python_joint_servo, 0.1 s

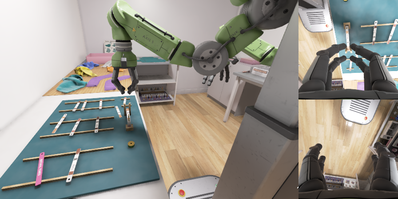R joints -26 -45 72 88 114 155 35, 332 -71 136, 0 0 -100, -28 96 0, 126, tips 18 -74 147, 18 74 147, -18 74 147, -18 -74 147. L joints 63 -51 80 88 107 162 -50, 204 440 166, 0 0 -100, 8 100 0, 9, tips 18 13 146, 18 -13 147, -18 -12 146, -18 12 146. Torso joints 756. Base. Camera -317 451 370, 88 -18 -44, -19 -98 2
right.servo_j([-0.462, -0.784, 1.259, 1.536, 1.998, 2.697, 0.604])
right.gripper.move(0.126)
right.move_thumb(0.018, -0.074, 0.147)
right.move_index(0.018, 0.074, 0.147)
right.move_middle(-0.018, 0.074, 0.147)
right.move_ring(-0.018, -0.074, 0.147)
left.servo_j([1.098, -0.885, 1.404, 1.533, 1.873, 2.830, -0.870])
left.gripper.move(0.009)
left.move_thumb(0.018, 0.013, 0.146)
left.move_index(0.018, -0.013, 0.147)
left.move_middle(-0.018, -0.012, 0.146)
left.move_ring(-0.018, 0.012, 0.146)
torso.move(0.756)
base.move(0.000, 0.000, 0.000)

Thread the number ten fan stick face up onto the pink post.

left.servo_j([1.072, -0.851, 1.447, 1.430, 1.954, 2.741, -1.103])
left.move_thumb(0.018, 0.012, 0.147)
left.move_index(0.018, -0.012, 0.146)
base.move(0.000, 0.000, -0.001)
